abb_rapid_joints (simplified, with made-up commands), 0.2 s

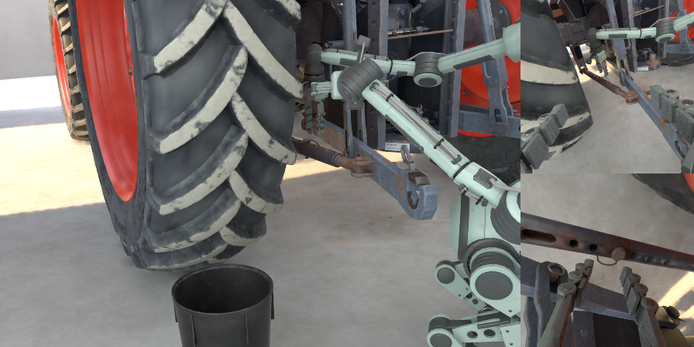R joints 67 29 -48 55 37 -100 138, 723 -372 520, 9 -29 -95, 79 -56 25, 44. L joints 18 44 -1 117 108 -66 137, 517 131 712, 30 -93 -21, -95 -30 -1, 116. Torso joints 52. Camera 279 1309 885, 34 -90 -29, -94 -34 -4
T_ROB_R: MoveAbsJ [66.8,28.9,-47.6,54.9,37.5,-99.6,138.4], v10, fine, tool0;
T_ROB_R: g_MoveTo 44.1;
T_ROB_L: MoveAbsJ [18.1,43.7,-0.9,116.7,108.1,-66.1,136.9], v10, fine, tool0;
T_ROB_L: g_MoveTo 116.0;
Set_torso [52.3];

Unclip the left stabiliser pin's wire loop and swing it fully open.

T_ROB_R: MoveAbsJ [68.1,26.8,-46.8,45.7,39.9,-96.3,130.1], v200, fine, tool0;
